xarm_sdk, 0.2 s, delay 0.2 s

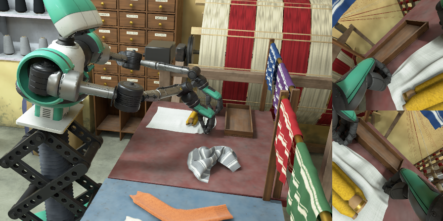R 633 119 814, 2 1 -100, 100 4 2, 0, tips 14 46 124, 22 50 126, 4 47 125, -12 47 122, -28 49 109. L 675 324 814, 5 0 -100, -98 20 -5, 0, tips 16 -47 121, 21 -56 124, 4 -57 124, -13 -54 122, -28 -56 109. Base. Camera 563 -1357 1513, -7 92 -39, 100 9 3
right.set_servo_cartesian([632.5, 119.2, 814.4, 178.6, -0.4, 92.6])
right.set_gripper_position(0)
right.move_thumb(13.8, 45.8, 123.6)
right.move_index(22.1, 50.2, 125.7)
right.move_middle(4.1, 47.3, 124.6)
right.move_ring(-12.4, 47.1, 121.5)
right.move_little(-27.9, 48.6, 109.4)
left.set_servo_cartesian([674.7, 323.6, 813.6, -177.4, 0.2, -101.4])
left.set_gripper_position(0)
left.move_thumb(15.6, -47.4, 120.6)
left.move_index(21.0, -56.1, 124.3)
left.move_middle(4.1, -56.7, 124.0)
left.move_ring(-12.8, -54.2, 122.0)
left.move_little(-27.9, -56.2, 108.8)
base.move(0.0, 0.0, 0.0)

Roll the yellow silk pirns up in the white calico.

right.set_servo_cartesian([633.8, 118.9, 817.0, 178.7, -0.4, 92.6])
right.set_gripper_position(2)
right.move_thumb(17.6, 65.0, 115.1)
right.move_index(19.7, 37.2, 120.3)
right.move_middle(4.7, 42.3, 121.9)
right.move_ring(-12.4, 47.7, 121.5)
right.move_little(-27.8, 48.5, 109.4)
left.set_servo_cartesian([674.1, 324.7, 814.5, -177.6, 0.3, -101.4])
left.move_thumb(17.2, -58.3, 116.0)
left.move_index(20.0, -47.1, 121.3)
left.move_middle(3.9, -52.7, 123.1)
left.move_ring(-12.8, -54.0, 122.0)
left.move_little(-28.0, -54.3, 108.8)
base.move(0.1, -0.1, 0.0)
